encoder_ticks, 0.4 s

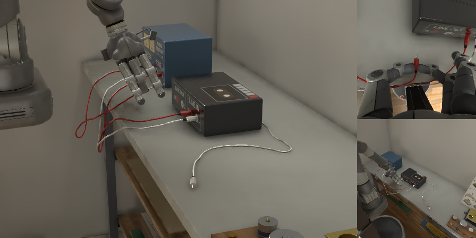R joints -83 17 -59 140 -18 26 122, 437 99 52, 28 -22 -93, -6 -98 21, 4, tips 0 -15 157, 30 95 176, 0 12 160, -30 108 170. Torso joints 715. Base. Camera -21 -1443 571, 32 88 -35, 94 -35 -1
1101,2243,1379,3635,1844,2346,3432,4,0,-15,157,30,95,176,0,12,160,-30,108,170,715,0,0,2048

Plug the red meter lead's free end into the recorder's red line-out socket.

1151,2286,1367,3670,1868,2276,3450,0,0,-6,152,30,95,176,0,-2,152,-30,107,171,716,0,0,2048
